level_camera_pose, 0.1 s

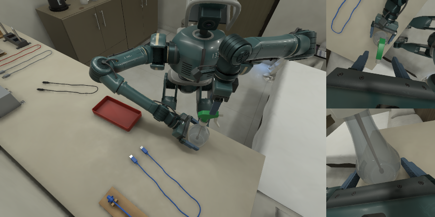R 183 669 382, 84 47 -28, -33 1 -95, 110. L 189 435 382, 1 100 0, 21 -1 98, 66. Base. Camera 704, 2 77 63, 100 -3 0
R546667345584547472467501405110 L547609346501600500521499598066 B500500500

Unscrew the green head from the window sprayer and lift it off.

R546667345584547472467501405087 L545610345500600500521500598066
